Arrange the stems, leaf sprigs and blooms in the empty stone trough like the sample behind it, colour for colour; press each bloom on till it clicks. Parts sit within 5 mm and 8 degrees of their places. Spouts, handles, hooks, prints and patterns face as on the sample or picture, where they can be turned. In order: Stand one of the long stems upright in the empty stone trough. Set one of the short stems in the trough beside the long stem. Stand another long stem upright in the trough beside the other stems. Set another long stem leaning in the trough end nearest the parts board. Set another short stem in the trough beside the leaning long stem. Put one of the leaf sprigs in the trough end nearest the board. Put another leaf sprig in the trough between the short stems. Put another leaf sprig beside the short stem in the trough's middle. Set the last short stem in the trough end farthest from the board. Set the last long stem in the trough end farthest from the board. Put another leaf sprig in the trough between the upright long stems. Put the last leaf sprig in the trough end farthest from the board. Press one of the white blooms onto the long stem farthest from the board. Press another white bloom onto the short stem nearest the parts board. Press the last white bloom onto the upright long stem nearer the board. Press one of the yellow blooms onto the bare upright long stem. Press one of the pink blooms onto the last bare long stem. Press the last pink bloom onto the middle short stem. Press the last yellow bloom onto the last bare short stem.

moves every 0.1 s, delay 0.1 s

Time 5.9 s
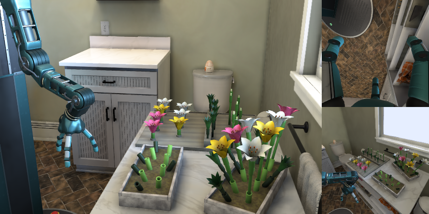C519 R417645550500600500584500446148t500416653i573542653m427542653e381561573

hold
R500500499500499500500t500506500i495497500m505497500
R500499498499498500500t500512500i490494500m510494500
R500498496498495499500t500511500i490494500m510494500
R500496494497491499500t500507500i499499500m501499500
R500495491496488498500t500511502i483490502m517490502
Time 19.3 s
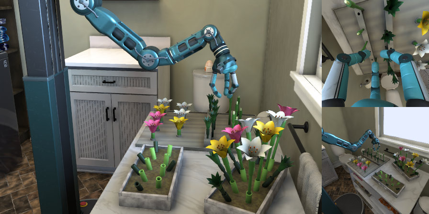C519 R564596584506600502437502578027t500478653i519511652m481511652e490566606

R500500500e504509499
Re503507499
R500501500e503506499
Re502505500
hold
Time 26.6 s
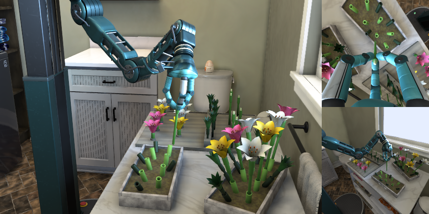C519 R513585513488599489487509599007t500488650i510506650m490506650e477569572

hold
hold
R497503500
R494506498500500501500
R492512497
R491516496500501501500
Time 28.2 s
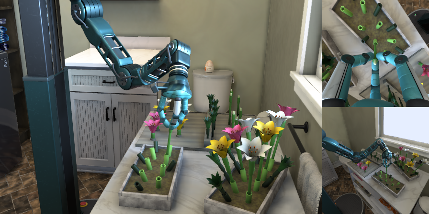C519 R508601511486598489487509599007t500488650i510506650m490506650e471576574

hold
R500500500t500504498i494496497m506496497
Rt500501500i499500500m501500500
R501499500t500499500i501500500m499500500
Rt500499500i501501500m499501500
Rt500498499i502501499m498501499
Rt500497500i502501500m498501500
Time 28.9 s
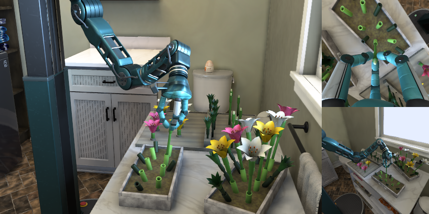C519 R508601511486598489487509599011t500486651i512507651m488507651e471576574

Rt500492501i507504501m493504501
Ri507504501m493504501
Rt500494501i506504501m494504501
Ri504502501
R500498501m498501501
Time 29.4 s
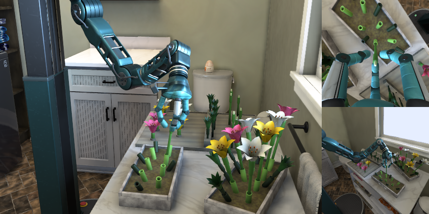C519 R508601511486598489487509599029t500477652i519511652m481511652e471576574

R500496501
R501494502
R502493502
R502492502
R502492501
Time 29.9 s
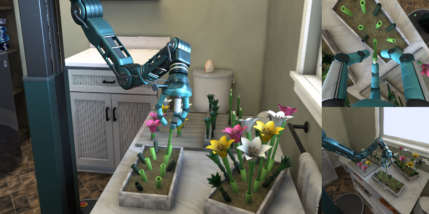C519 R509598511486598489487509599031t500476652i521512652m479512652e472575574

R502492501
R502492502
R502492502
R502492502
R503490502
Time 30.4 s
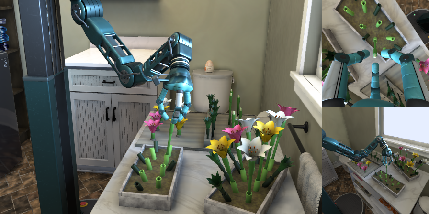C519 R510594512486598489487509599031t500476652i521512652m479512652e474573573

R504487503t500502500i499499500m501499500
R507484506500499500500t500503499i496497498m505497498
R512483511500497500500t500501500i499499500m501499500
R522488519501493499500t500503499i495497498m505497498
R530495527502489499500t500499501i501501501m499501501
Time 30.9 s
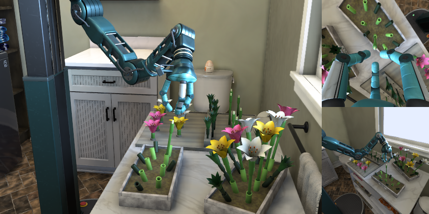C519 R514586516486598489484509598026t500478652i518511652m482511652e478570574

R537501534503486499500t500499501
R540504537503485498500
R541506539503484498500
R540506539503483498500
R540506538503483498500
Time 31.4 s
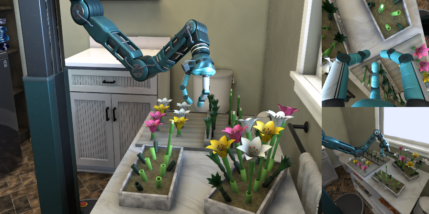C519 R534588535491599490458505591028t500478653i519511652m481511652e485569584

R540506537504484498500
R541507537504484498500
R541509537503483498500
R541513535503483498500
R540516533504484497500
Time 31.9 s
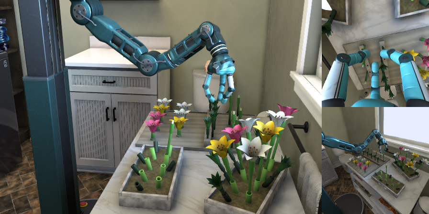C519 R556592555496600495432501574028t500478653i519511652m481511652e492564592

R536520530504486498500
R531523525503487498500
R523523518502490498500
R516521512501494498500
R509516505501497499500
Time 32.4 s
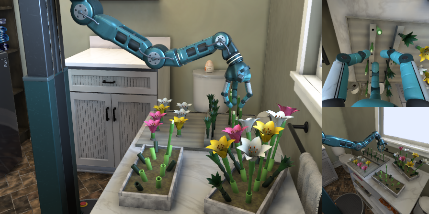C519 R573603569499600499417500556028t500478653i519511652m481511652e497560597

R504510502
R501505500
hold
hold
hold
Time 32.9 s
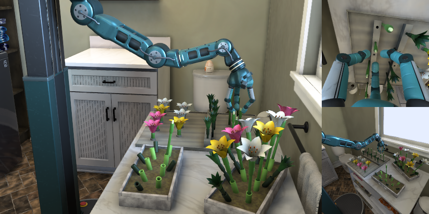C519 R575607570500600500416500555028t500478653i519511652m481511652e497559597

R500503500
R500508499
R499516499
R499521500t500503500i498499500m502499500
R500522500t500505500i496498500m504497500
R500519500t500505500
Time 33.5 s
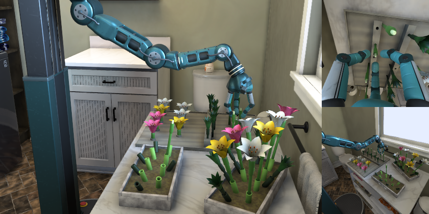C519 R575614570500600500416500555025t500479653i518511652m482510653e496561597

R500513500t500502499i497498499m503498499
R500508500t500506497i492495496m508495496
R500504500t500502499i498499499m502499499
Rt500505498i494497497m506496497
Rt500509497i490494495m510494495
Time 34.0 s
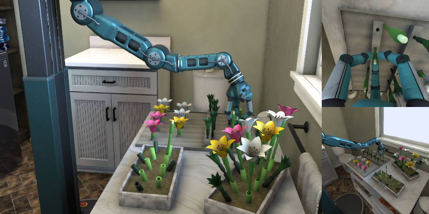C519 R575620570500600500416500555011t500485651i512507650m488507651e496561597

Rt500510495i488493493m512493493
Rt500509496
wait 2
R500494500
R500488500
R500479500
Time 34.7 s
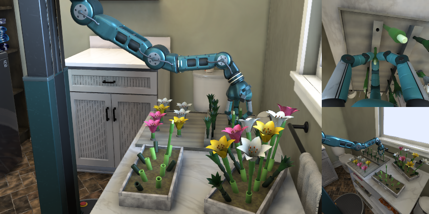C519 R575618570500600500416500555007t500488651i510506650m490506650e496561597

R498472499
R493468494499502499500
R485469488500504498500
R474472479500507498500
R465475472500510498500
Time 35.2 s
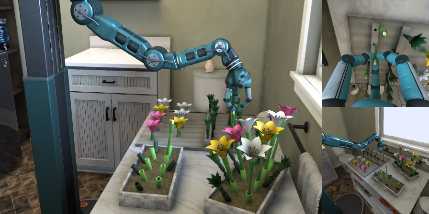C519 R570603566502600500419502558007t500488651i510506650m490506650e493565595

R459480470500511497500
R456484469500512497500
R455488469500512497500
R455490469501512497500
R454493470501512497500
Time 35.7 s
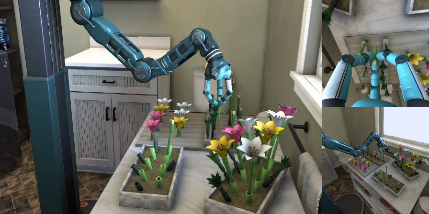C519 R548594550509600498433507574007t500488651i510506650m490506650e481575587

R453495470501512497500
R453496471501512497500
R453497470501512497500
R453499471501512497500
R453500471501512497500
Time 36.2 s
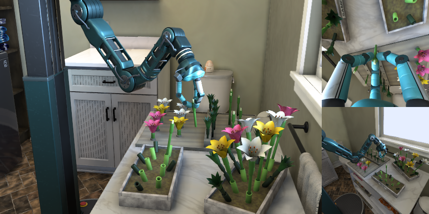C519 R523591534516599498452510587007t500488651i510506650m490506650e467582580

R453501470501512497500
R454502470502512497500
R454503470502512497500
R455504470502511497500
R458506471502511497500
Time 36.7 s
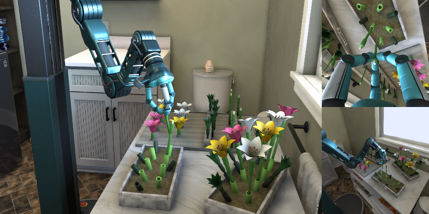C519 R498592518521598497473509596007t500488651i510506650m490506650e454585573

R464508474502510497500
R473509479501508498500
R480510484501506498500
R489510490500504499500
R496508495
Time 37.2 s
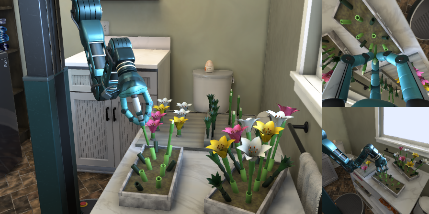C519 R483597506526597497488507599007t500488651i510506650m490506650e445587570

R500504498t500509495i489494494
hold
R500500500
hold
R500500500
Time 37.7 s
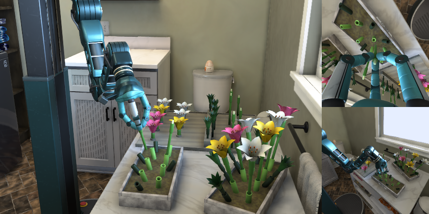C519 R482598505525597496489507599007t500488650i510506650m490506650e445587571

R500502498
R500506496499501500500
R500511494498501500500
R502515494498500501500
R502516496
R503513498
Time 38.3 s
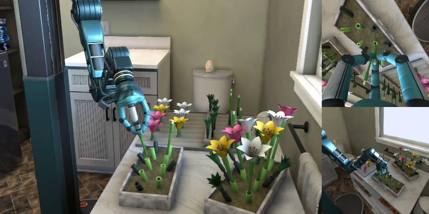C519 R483604502525597493489509599007t500488650i510506650m490506650e445588573

R503511499
R503511499
R503512500
R503511500
R503510500
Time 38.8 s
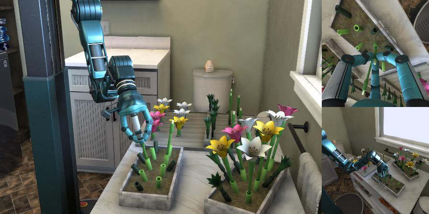C519 R484610502524597493489510599007t500488650i510506650m490506650e444590575

R502508500
R501504500
hold
hold
Rt500505498i494497497m506497497
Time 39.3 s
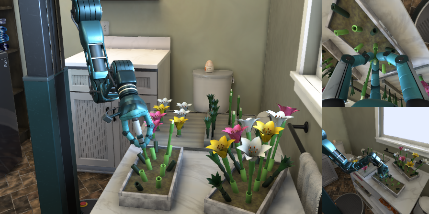C519 R485612502525597493489510599008t500487651i511506650m490506650e444590576

R500500500t500499500i499500500m501500500
Ri501500500m499500500
Rt500499500i501501500m499501500
Rt500498500i502501500m498501500
Rt500497500i502501500m498501500
Rt500497500i503502500m497502500
R500499500t500496501i504502501m496503501
Rt500496501i504503502m495503502
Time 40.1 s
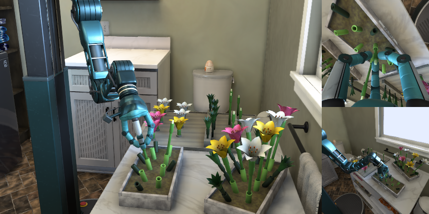C519 R485613502524597493489510599018t500482651i515508650m486508651e444590575

Rt500496501i504502502
Rm497502501
R500499500
Ri501501500
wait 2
R498495500
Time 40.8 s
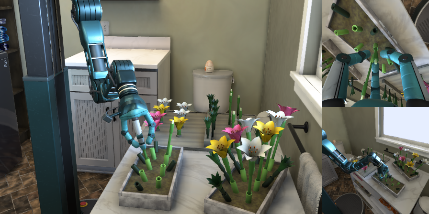C519 R485612502524597493489510599027t500478652i519511652m481511652e444590575

R496489500
R493481501
R490474502
R491473504
R495477506
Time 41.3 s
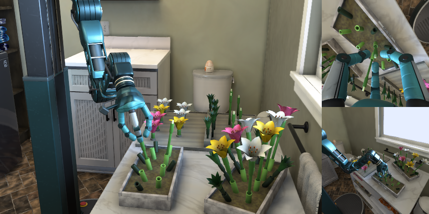C519 R481603502525597493489510599027t500478652i519511652m481511652e444588572

R503481513500498500500
R512484523500496501500
R522488533499495502500
R529492540499494502500
R533495543499493502500
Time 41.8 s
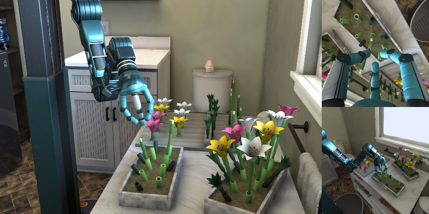C519 R487594514524597493483511598027t500478652i519511652m481511652e449589576

R534497543499492502500
R534499543500492502500
R534499542500493502500
R535500542499493502500
R535500543499492502500
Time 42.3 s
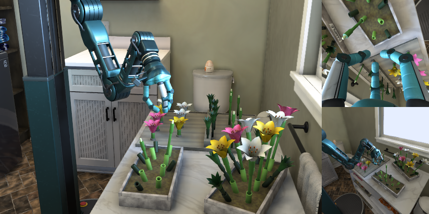C519 R505593537521598494470512595027t500478652i519511652m481511652e459590587

R534500543499492502500
R534500542499492502500
R535500542499492502500
R535500542499493502500
R534499543500493502500
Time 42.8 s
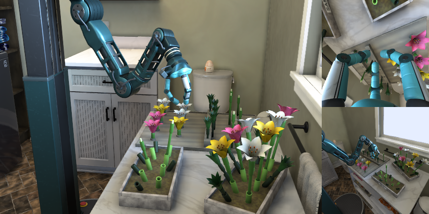C519 R524593560517598494456513589027t500478652i519511652m481511652e468589598

R534499543500492502500
R534499543499492501500
R534499543499492501500
R534498543499492502500
R534498542499492502500
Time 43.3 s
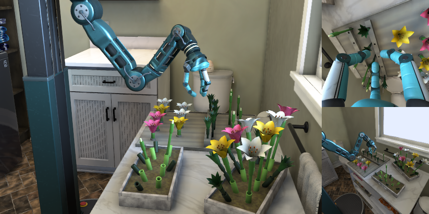C519 R542593583514599495443513581027t500478652i519511652m481511652e478584609

R534498542499493502500
R534498543499493501500
R534499543499492501500
R534500543499492501500
R534500543499493501500
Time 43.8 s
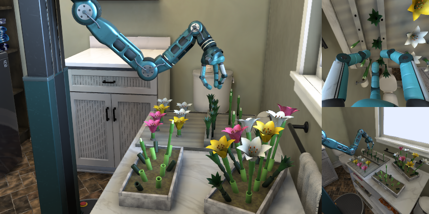C519 R560592606511599494432512572027t500478652i519511652m481511652e489574621

R534501542499493501500
R532502538499494501500
R528503534500494501500
R522505527500495501500
R517506520500497500500
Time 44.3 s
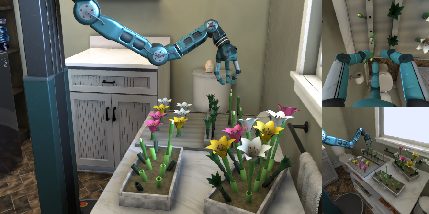C519 R576593627508599493423511563027t500478652i519511652m481511652e498560631

R511506512500498500500
R506505506
R502504502
hold
hold
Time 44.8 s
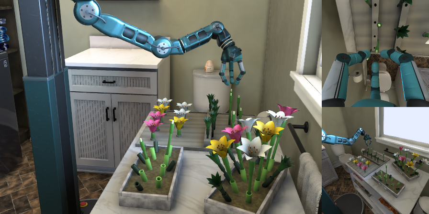C519 R580596632508599493422510561027t500478652i519511652m481511652e499556633

hold
R500503499
R499508499
R499515499
R500520499t500502500i498499500m502499500
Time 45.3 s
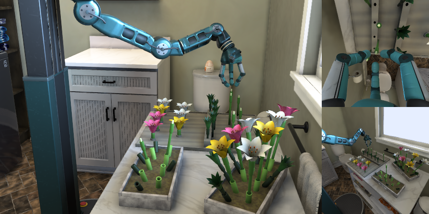C519 R580599632508599493422510561027t500478652i519511652m481511652e499558633

R500522499t500504500i496498500m504498500
R500520499t500504500
R500513500t500501500i499499500m501499500
R500508500t500505498i493496497m507496497
Rt500501500i499499500m501499500
